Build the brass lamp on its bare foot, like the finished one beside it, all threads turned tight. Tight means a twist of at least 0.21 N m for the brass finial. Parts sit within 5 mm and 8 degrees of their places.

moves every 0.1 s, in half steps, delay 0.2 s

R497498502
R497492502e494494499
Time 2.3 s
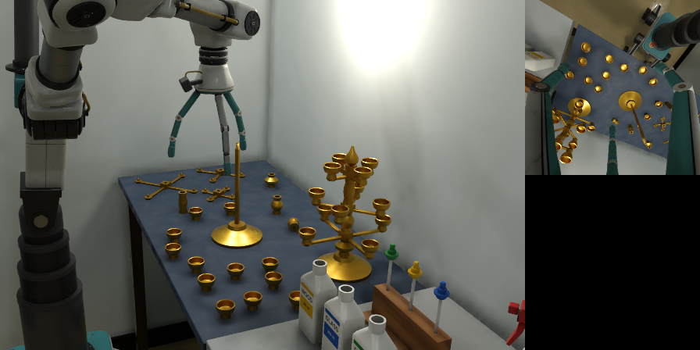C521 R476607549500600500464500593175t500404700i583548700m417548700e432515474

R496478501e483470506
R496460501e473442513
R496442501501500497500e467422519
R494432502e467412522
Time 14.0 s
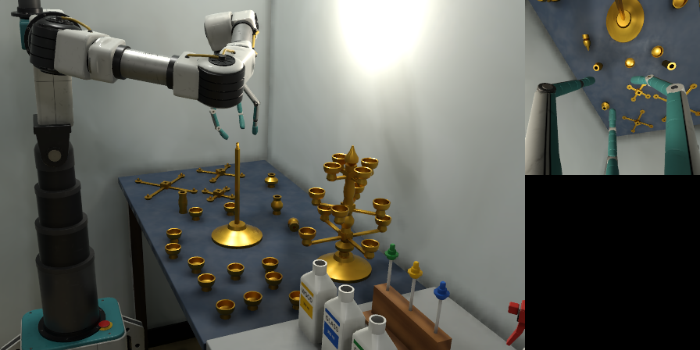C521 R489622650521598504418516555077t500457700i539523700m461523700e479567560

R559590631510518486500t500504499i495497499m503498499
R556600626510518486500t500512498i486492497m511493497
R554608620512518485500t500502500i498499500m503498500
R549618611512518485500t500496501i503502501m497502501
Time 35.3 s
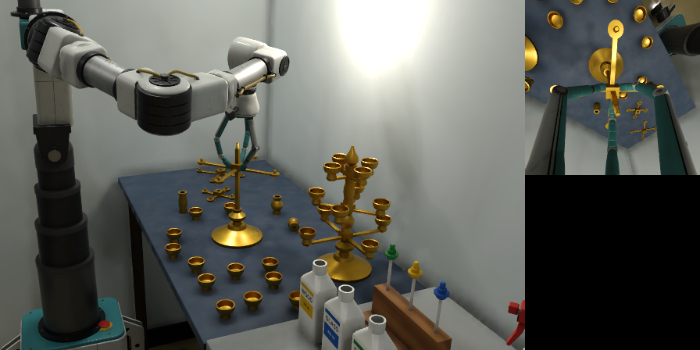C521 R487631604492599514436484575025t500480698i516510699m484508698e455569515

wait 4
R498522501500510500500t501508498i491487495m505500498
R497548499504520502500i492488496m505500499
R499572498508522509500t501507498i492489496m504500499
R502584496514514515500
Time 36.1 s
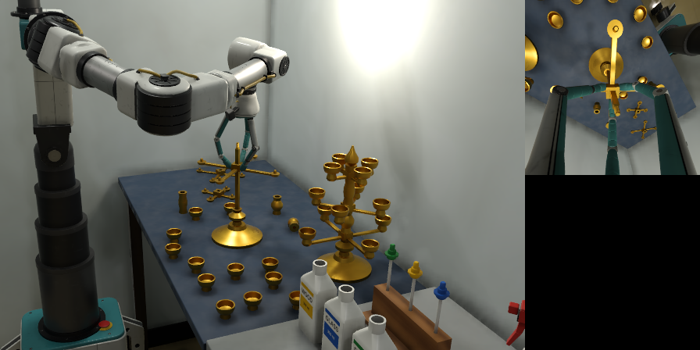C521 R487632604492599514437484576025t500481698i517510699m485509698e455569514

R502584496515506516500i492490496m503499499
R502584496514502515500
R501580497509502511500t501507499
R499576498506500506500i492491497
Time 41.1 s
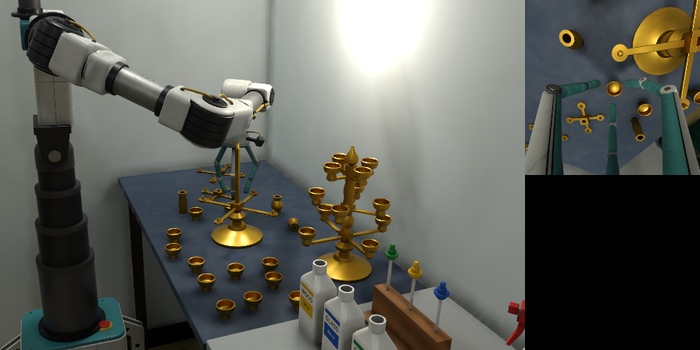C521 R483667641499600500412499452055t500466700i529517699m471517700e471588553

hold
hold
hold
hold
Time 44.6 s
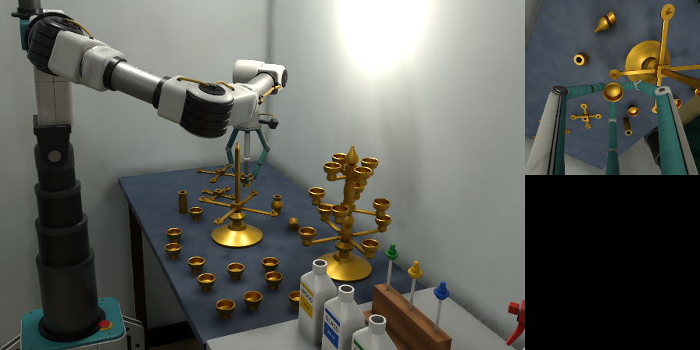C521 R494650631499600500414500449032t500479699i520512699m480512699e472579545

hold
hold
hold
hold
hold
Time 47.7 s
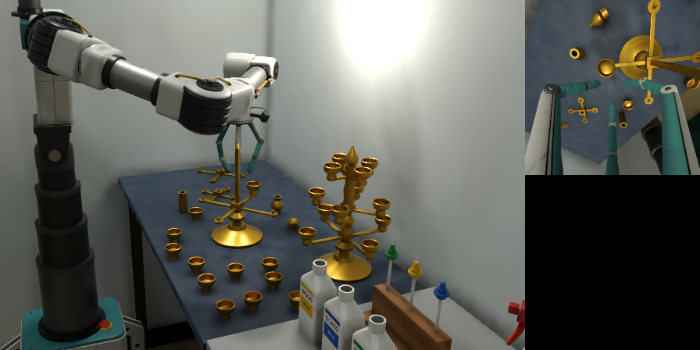C521 R484645630500600500414500449054t500466699i529517699m471516700e471577543

R367508398
R378518386498498501500
R389528377
R401538371
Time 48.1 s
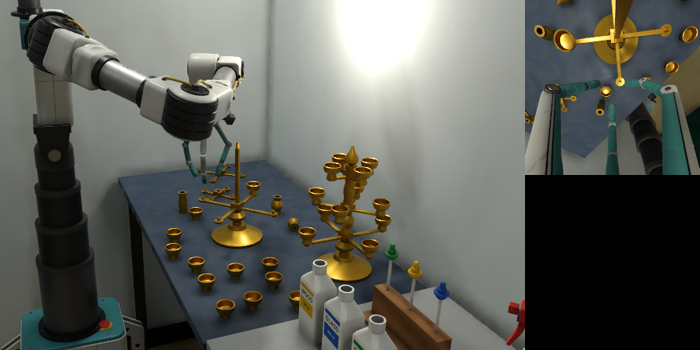C521 R462645617501600500414501449054t500466699i529517699m471516700e465577531

R420552366
R439566366
R464582371
R488592379
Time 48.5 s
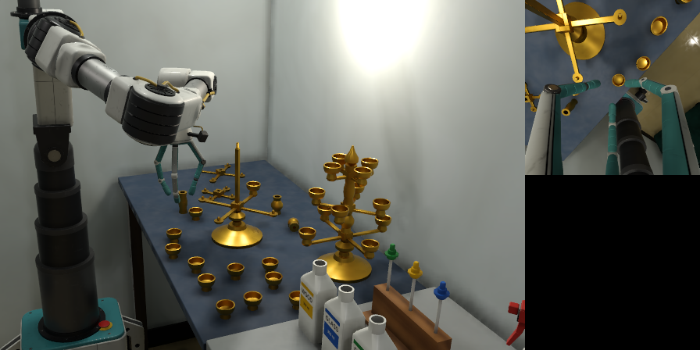C521 R447652596501600500414501449054t500466699i529517699m471516700e451573511

R509588404500498500500
R519574430
R516548459
hold
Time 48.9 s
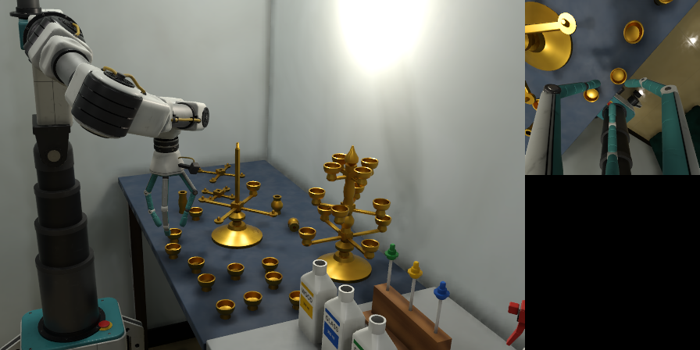C521 R445666578500600500414500448054t500466699i529517699m471516700e434565496

hold
hold
hold
R498498501
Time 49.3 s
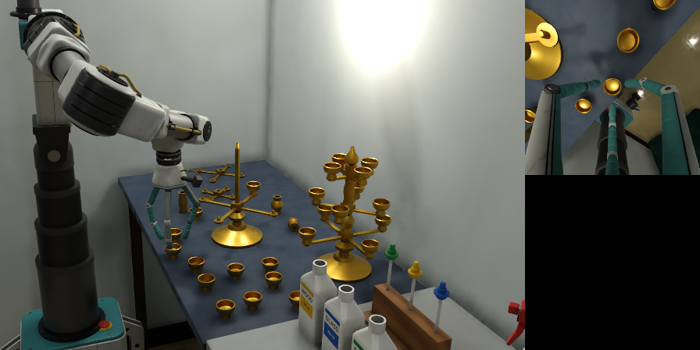C521 R447671574500600500415500448054t500466699i529517699m471516700e431563495

R498502501
R499520503
R499540503t500502500i498499500m503499500
R499540503t500507500i493496500m504498500
R499528503t500504500i496498500m504498500
R498512501t500504500i496498500m504497500
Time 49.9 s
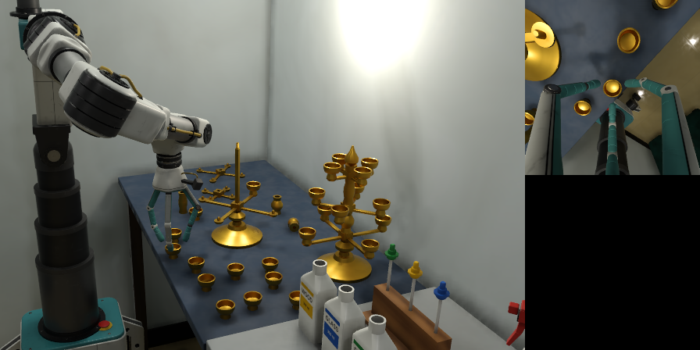C521 R448674574500600500415500448053t500467699i529517699m472516700e432565495

Rt500504500i497498500m504497500
Ri495497499m505497499
Rt500500501i499499500m502499500
Rt500499500m501500500
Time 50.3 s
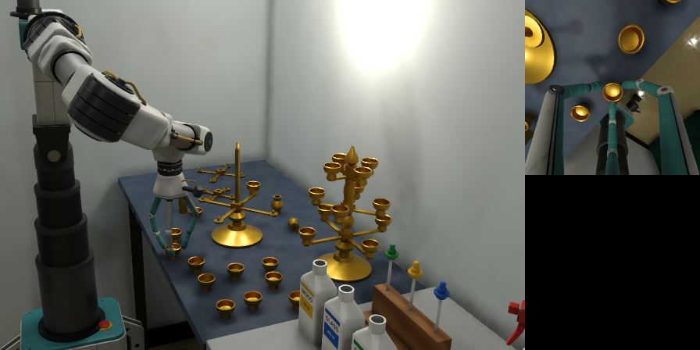C521 R448677574500600500415500448040t500474699i523513699m477513699e433566496

Rt500504499i494497499m506497499
Rt500509498i489494497m512494497
Rt500510497i487492496m514493495
hold
R498494501i487493496m512493496
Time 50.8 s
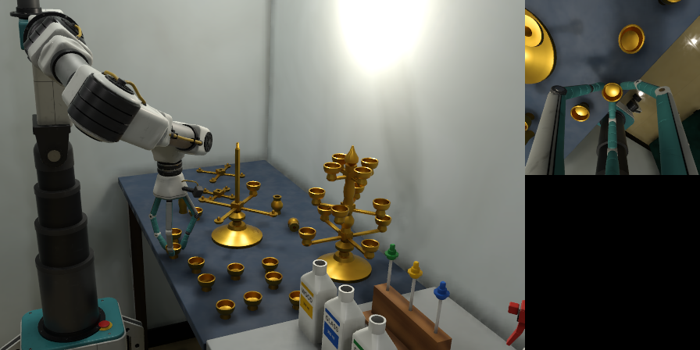C521 R448677575500600500415500448033t500477699i520512699m481511699e433566496

R497478502t500508498
R498456501
R498438501
R498432501
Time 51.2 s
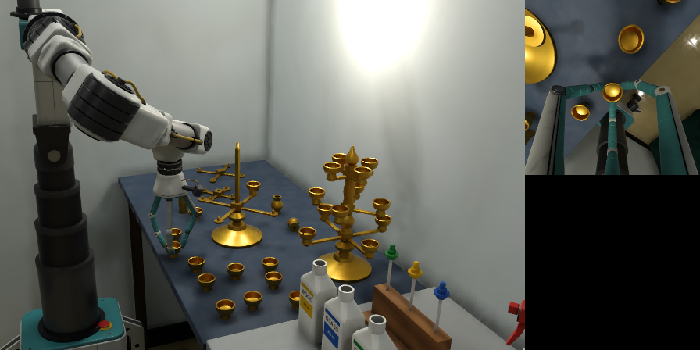C521 R447676575500600500415500448032t500478698i520511699m481511699e433566496

R497448502
R497468502
hold
hold
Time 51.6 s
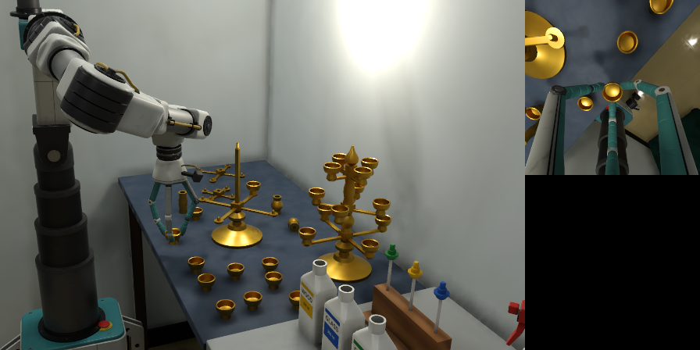C521 R448667575500600500415500448032t500478698i520511699m481511699e430562494

hold
hold
R511474502i486494496
R529448507
R559426514
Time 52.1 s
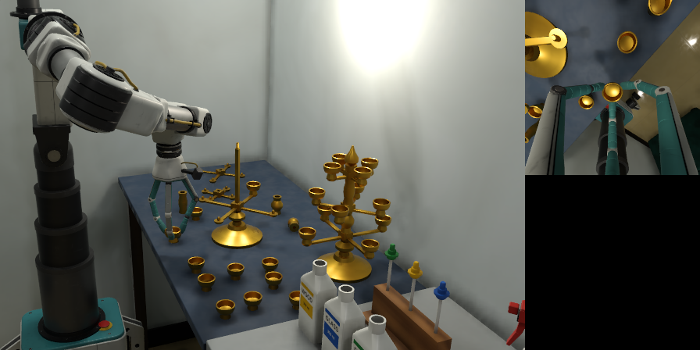C521 R448666575500600500415500448032t500478698i520511699m481511699e430562494

R585416521
R607424525
R618438528e546512530
R607458525
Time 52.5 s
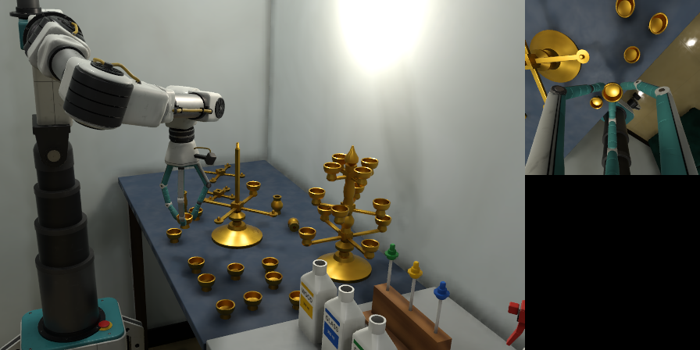C521 R457656577500600500415500448032t500478698i520512699m481511699e431561494

R587474520
R554486513
hold
Rm513494496
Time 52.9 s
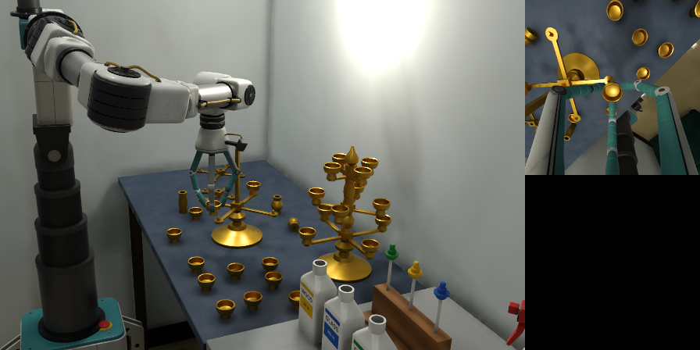C521 R474649580500600500415500448032t500478698i520512699m481511699e439563499

hold
hold
hold
R498510504
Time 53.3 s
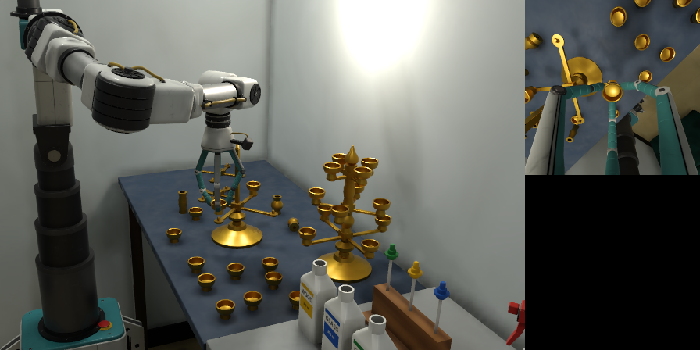C521 R476649580500600500415500448032t500478698i520512699m481511699e440564500

R498524504
R496532505
R495532503498500501500t500506499i490495497m510496497
R494522502t500502500i497498499m503499499
Rt500499500i501500500m499500500
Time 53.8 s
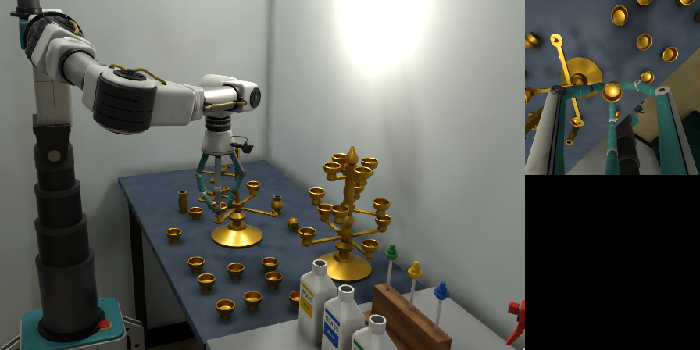C521 R476652581500600500415500448032t500478698i520512699m481511699e441565501

Rt500498500i501501500m499500500
Rt500498500i501501500m498500500
Rt500497500i502501500m498501500
Rt500494500i505503500m494503500
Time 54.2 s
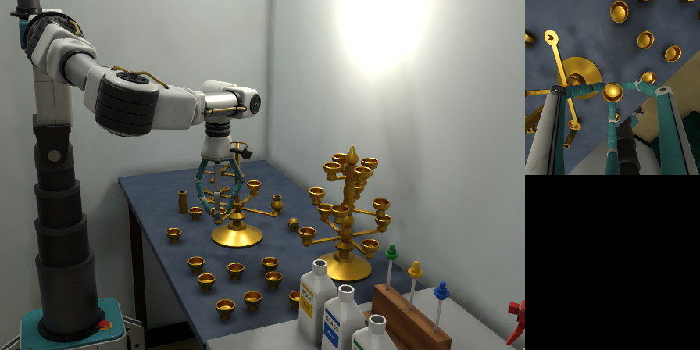C521 R476655581500600500415499448036t500476699i522513699m479512699e441566501

Rt500493500i506503500m493504500
hold
Rt500497500
Rt500499501
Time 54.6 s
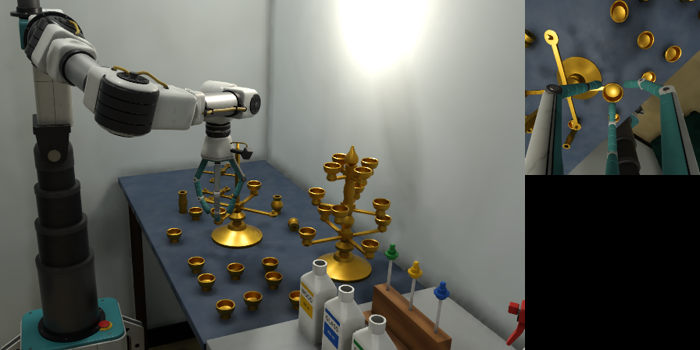C521 R476655581500600500415499448050t500469699i527516699m473515699e441566501

Rt500499501
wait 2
R495472503i501501500m499501500
R488450508
R453448523
R415470541
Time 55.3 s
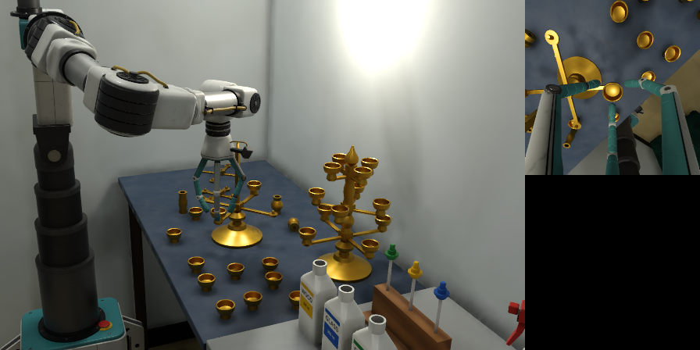C521 R476653581500600500415499448054t500466700i529517699m471517699e441566501

R384510557
R373548561
R381582559e527548530
R392600551e526556533
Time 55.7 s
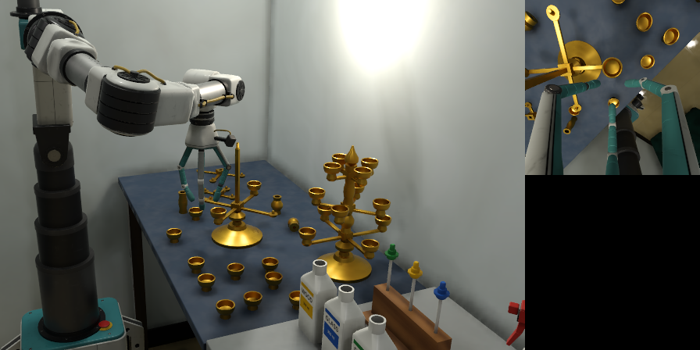C521 R464650587500600499415500448055t500466700i529517699m470517699e442566502

R416600540e520552527
R439586528
R465556516
hold
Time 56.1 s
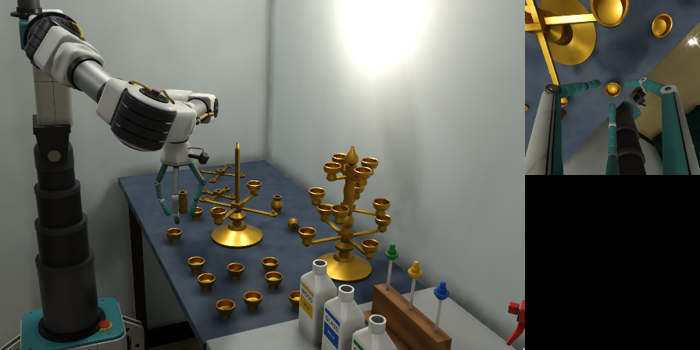C521 R448665595500600499415499448055t500466700i529517699m470517699e447575508

hold
hold
R497500502
hold
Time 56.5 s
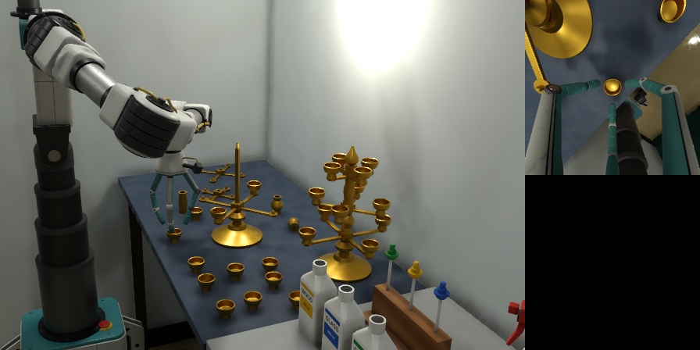C521 R445671596500600499415499448055t500466700i529517699m470517699e448579510

R497502502
R498522501
R498542501t500503500i498499500m502499500
R498542501t500505500i493496500m507496500
R497528502502500499500t500505500i496498500m508495500
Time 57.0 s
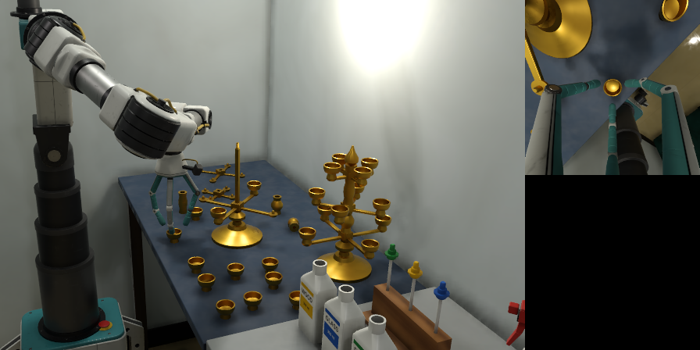C521 R445673596500600499415499448055t500467700i529517699m470517699e448579510

Rt500505500i496498500m504498500
Rt500502500i499499500
Rt500506499i493495499m506497499
Rt500502500i499499500m501499500
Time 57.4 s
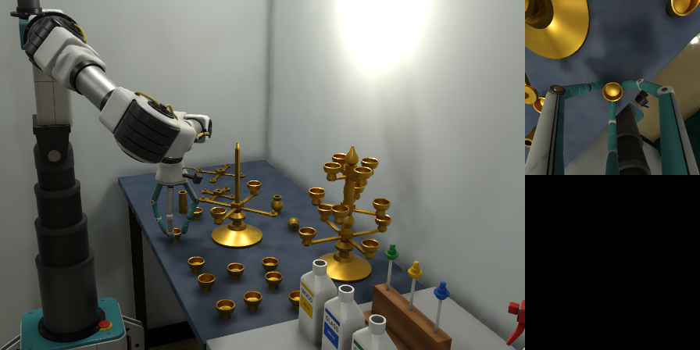C521 R445677596500600500415500448040t500474700i523514699m478513699e448581511

hold
R498498501t500504499i495497499m505497499
Rt500510497i488493497m511494497
R498496501t500511497i486492496m513492496
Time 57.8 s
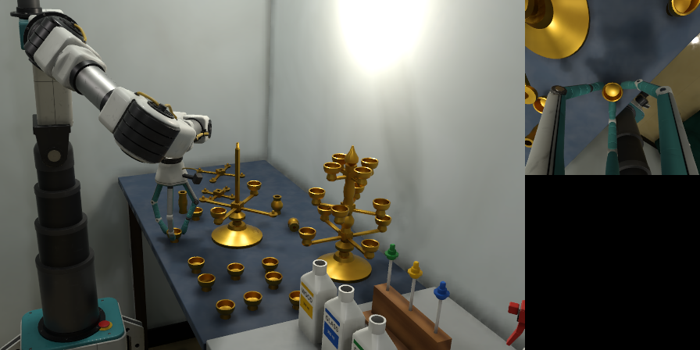C521 R445677596500600500415500448036t500476700i522512699m479512699e448581511

R498478501m513493496
R498456501
R498438501
R497432502
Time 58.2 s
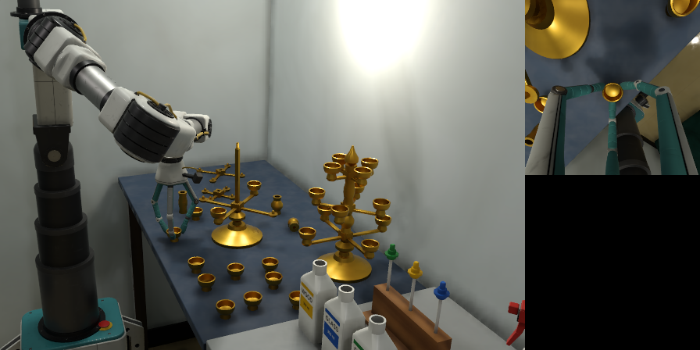C521 R445676596500600500415500448032t500478699i520511699m481511699e448581511

R496448501
R497468502
hold
hold
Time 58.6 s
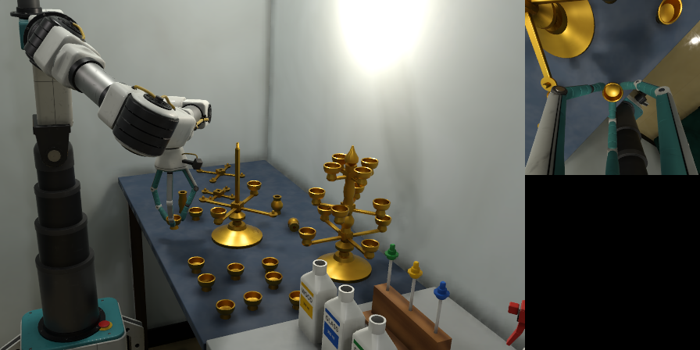C521 R445667596500600500415500448032t500478699i520511699m481511699e448578509

R498496501
hold
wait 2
R505474508500508500500
R516450521500518500500
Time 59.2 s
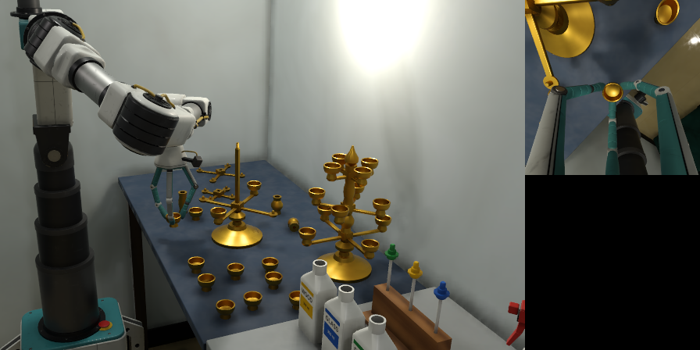C521 R445666596500600500415500448032t500478699i520511699m481511699e448577509

R533428540500530500500
R551418560500538500500
R565424577498542501500e559502562
R572436584498542501500e563504574
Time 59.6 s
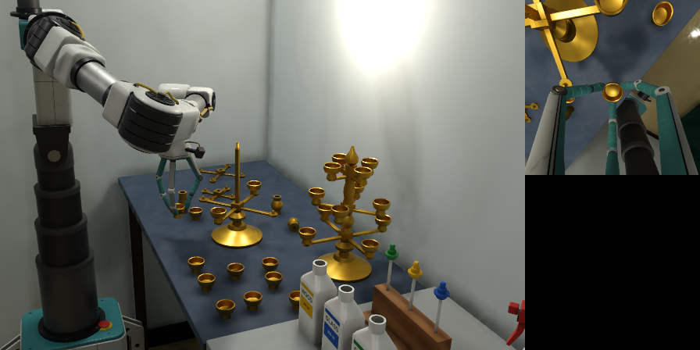C521 R448659599500600500410500457032t500478699i520511699m481511699e450577511

R566456579500536500500
R553474563499528498500
R533486540
hold
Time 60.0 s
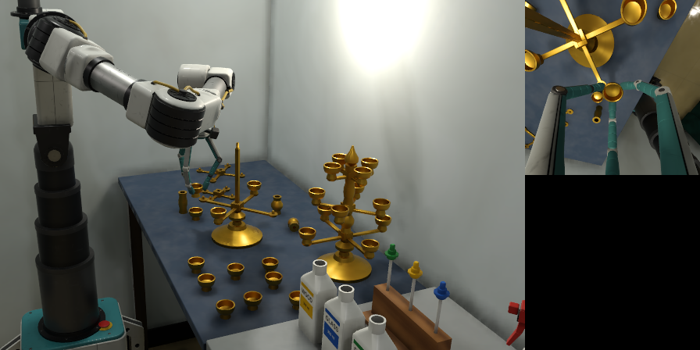C521 R459650612499600500403499477032t500478699i520511699m481511699e459578522

hold
R499496503502502499500
hold
hold
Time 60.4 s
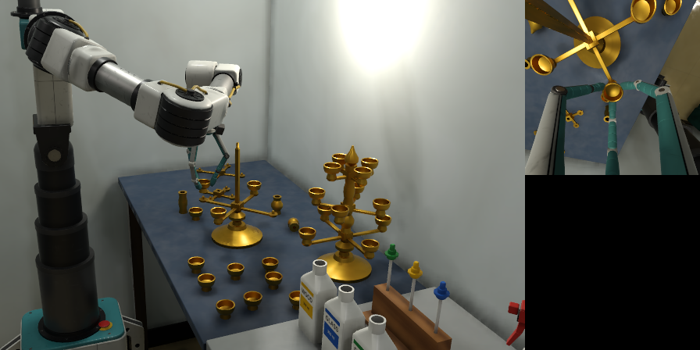C521 R463649615500600499402500482032t500478699i520511699m481511699e463579527

R497512502
R497524502t500508498i486494496
R497532502
R498530501t500506499i490495497m510495497
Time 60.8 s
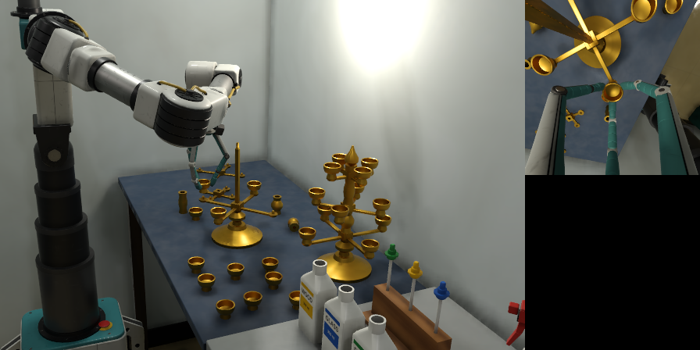C521 R463650615500600500401500483032t500478699i520511699m481511699e462579527

R498522501t500502499i497498499m504498499
Rt500499500i501500500m500501500
Rt500499500i501500500m499501500
Rt500498500i501501500m498501500
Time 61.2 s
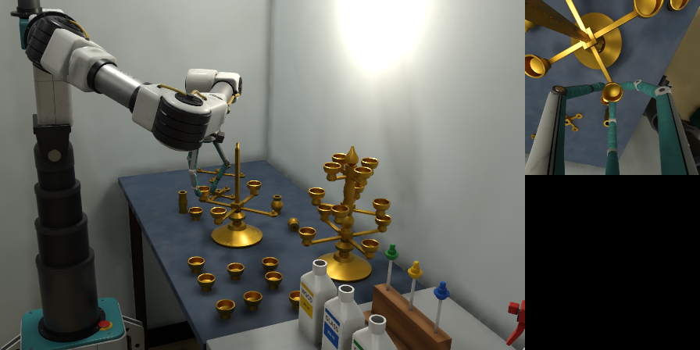C521 R463655615500600500401500483034t500477699i521512699m480511699e462581527

Rt500498500i502501500m498501500
Rt500495500i505503500m495503500
Rt500493500i506503500m494504500
Rt500494500i505503500m495503500
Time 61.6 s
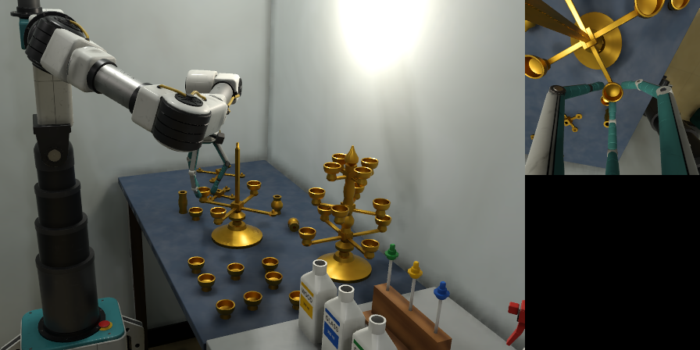C521 R463655615500600500401500483039t500475699i523513699m477513699e462581527

hold
hold
Rt500499500
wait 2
R499472503500498500500m499500500
R504450507500492500500
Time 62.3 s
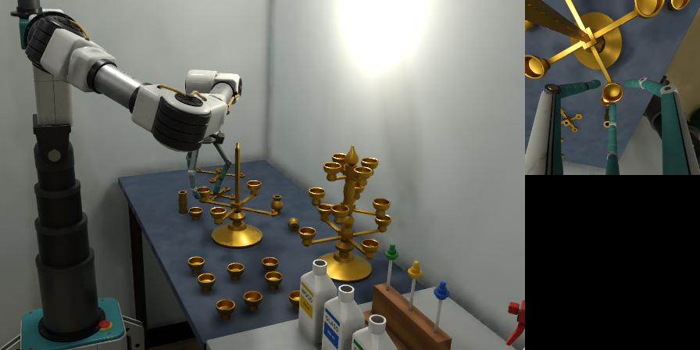C521 R463655615500600500401500483053t500467699i529517699m472517699e462581527

R529438522500470500500
R553446542500444500500
R570468564498424501500
R569494579500412500500
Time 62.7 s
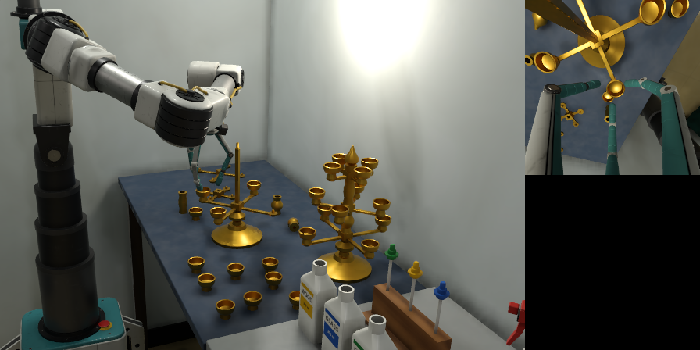C521 R465648617500600500403500475054t500467699i529517699m471516699e463579528

R541530581499408498500
R505562571501406497500
R466582551501406497500
R439590530502406499500e500530522
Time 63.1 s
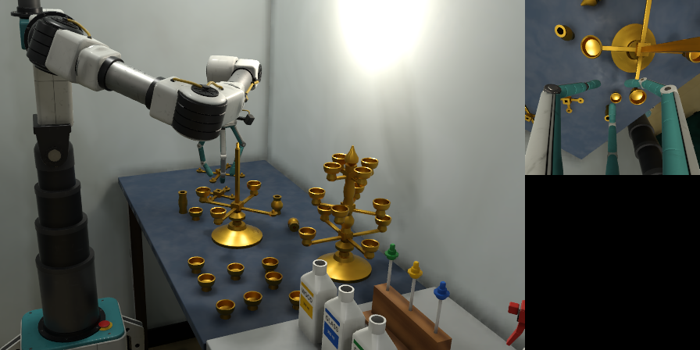C521 R475649628499600500425499434054t500467699i529517699m471516699e469579539

R419586512502406499500
R409580500500408500500
R415566491500420500500
R429548489500436500500
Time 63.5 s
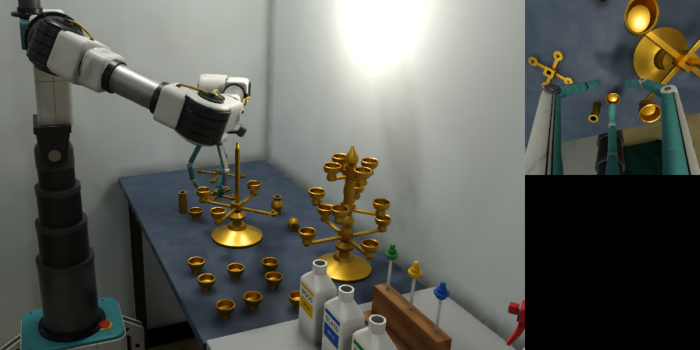C521 R466663633500600500467500406054t500467699i529517699m471516699e470584545

R452528493500458500500
R473514496
hold
hold
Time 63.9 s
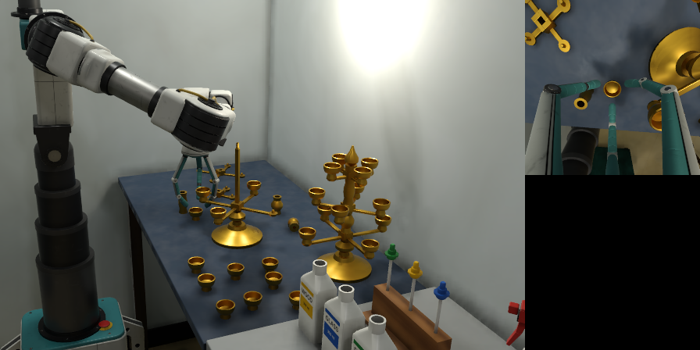C521 R456670632500600500500500400054t500467699i529517699m471516699e469587545

hold
hold
R498520501
R500540500t500502500i498499500m502499500
R498542501t500507500i496498500m504498500
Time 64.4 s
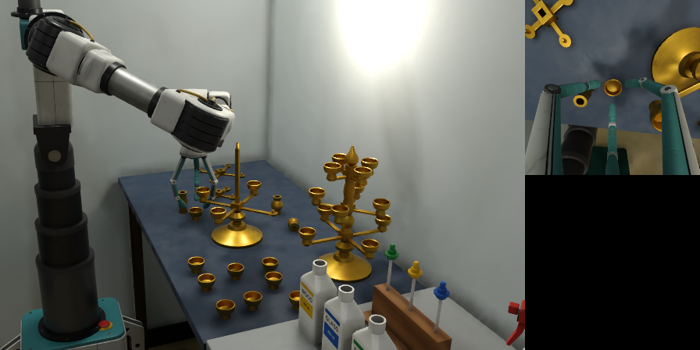C521 R455671632500600500503500400054t500467699i529517699m471516699e469588545

R498528501t500504500
Rt500504500i496498500m504498500
Rt500503500i496498500m504498500
Ri497498500m504498500
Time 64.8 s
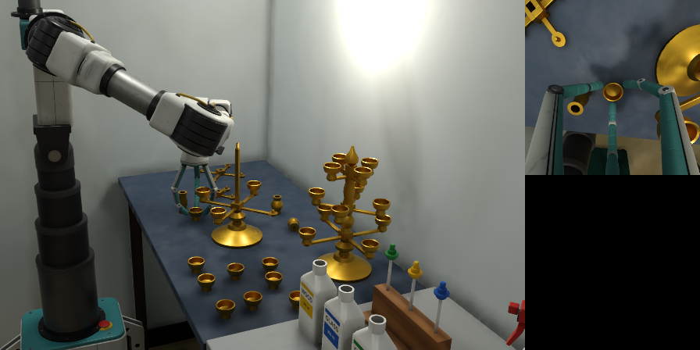C521 R456677632500600500502500400045t500472699i525515699m475515699e468590545

Rt500502500i496497499m504498499
Ri499499500m501499500
Ri498499500m502499500
Rt500505499i493496498m507496498
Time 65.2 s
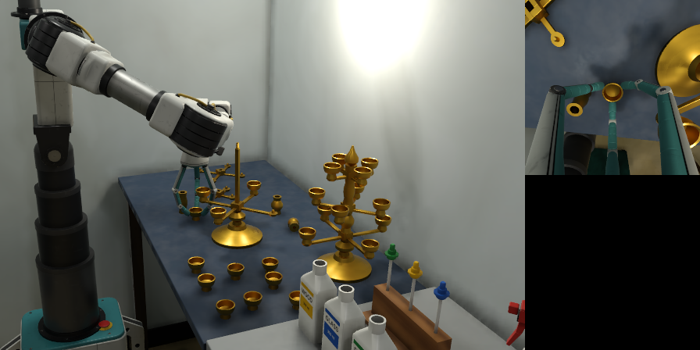C521 R456677631500600500502500400037t500475699i521512699m479512699e468590545

Rt500509498i488493497m512493497
Rt500509497i487493496m513493496
R498496501
R498478501
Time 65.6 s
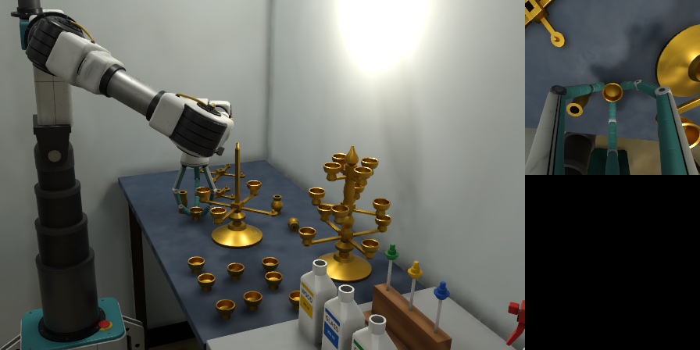C521 R456677631500600500502500400033t500477699i520511699m480511699e468590545

R498458501t500508498i488493496
R498438501
R497432499
R496446501
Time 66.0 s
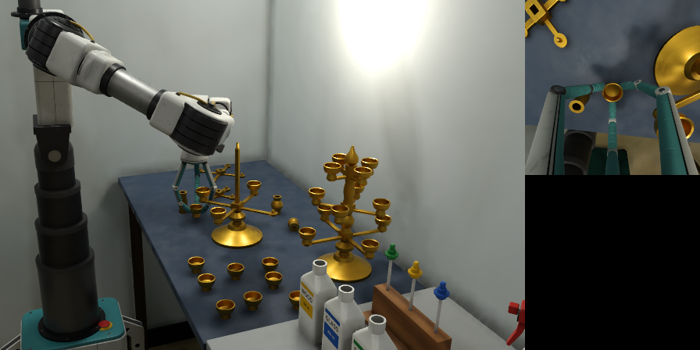C521 R456674631500600500502500400033t500477698i520512699m480511699e468589545

R497468499500500500500
hold
hold
hold
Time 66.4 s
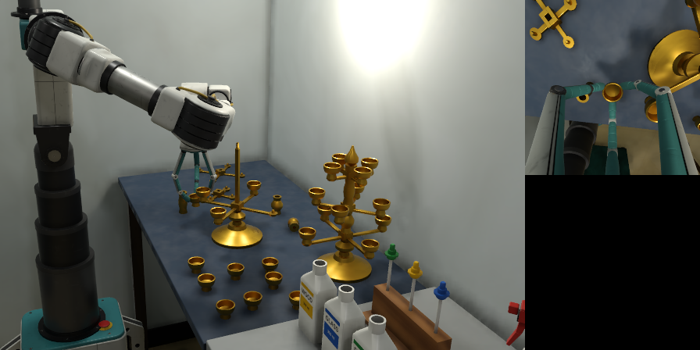C521 R456666631500600500502500400033t500477698i520512699m480511699e469586544

hold
R516476518
R539454534
R568426553
R591410562
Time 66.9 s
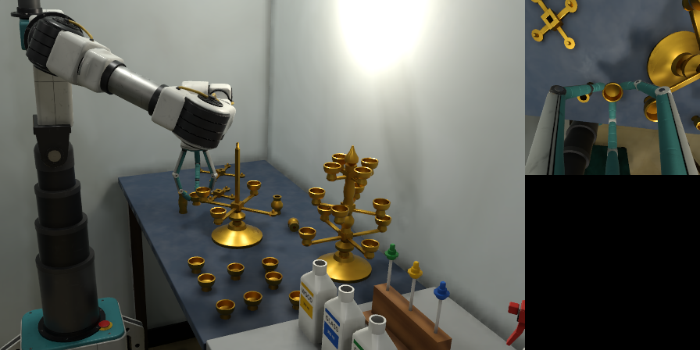C521 R457665632500600500502500400033t500477698i520512699m480511699e469586545

R609402560
R621402550500502500500
R634408530
R641420508
